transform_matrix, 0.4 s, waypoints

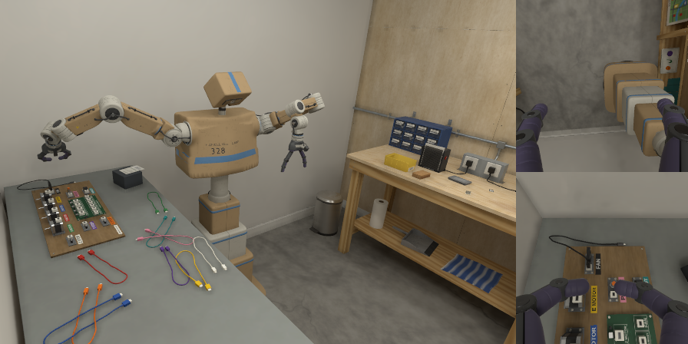R -217 -756 212, -66 -1 -75, -1 100 0, 26, tips 0 -22 130, 0 21 131. L 313 263 193, 0 0 -100, 0 -100 0, 126, tips 0 75 146, 0 -74 147. Base. Camera 1510 -818 814, -75 54 -38, 56 83 6
right matrix: -0.747 -0.006 -0.664 -0.217 -0.002 1.000 -0.007 -0.756 0.664 -0.004 -0.747 0.212; gripper: 0.026; thumb: 0.000 -0.022 0.130; index: 0.000 0.021 0.131
left matrix: 1.000 0.002 -0.001 0.313 0.002 -1.000 -0.001 0.263 -0.001 0.001 -1.000 0.193; gripper: 0.126; thumb: 0.000 0.075 0.146; index: 0.000 -0.074 0.147
base: 0.000 0.000 0.000

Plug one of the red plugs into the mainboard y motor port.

right matrix: -0.747 -0.006 -0.665 -0.216 -0.002 1.000 -0.006 -0.756 0.665 -0.004 -0.747 0.212; gripper: 0.025
left matrix: 1.000 0.001 -0.002 0.314 0.001 -1.000 0.000 0.262 -0.002 0.000 -1.000 0.193
base: 0.079 0.014 -0.037
